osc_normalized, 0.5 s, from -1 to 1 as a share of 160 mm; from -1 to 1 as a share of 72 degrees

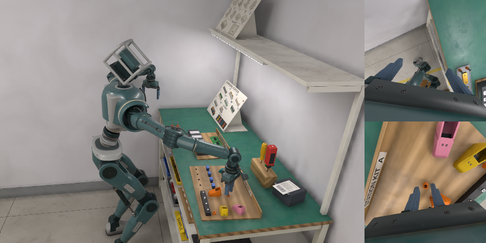R 429 -634 41, 0 0 -100, -85 -52 0, 28. L 299 398 183, 1 0 -100, 72 -70 1, 110. Base. Camera -267 -1709 997, 33 84 -42, 94 -35 5

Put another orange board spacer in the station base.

[-0.008, 0.001, -0.097, -0.004, -0.006, -0.007, 0.49, 0.000, 0.000, 0.000, 0.000, 0.000, 0.000, -1.00, 0.000, 0.000, 0.000]
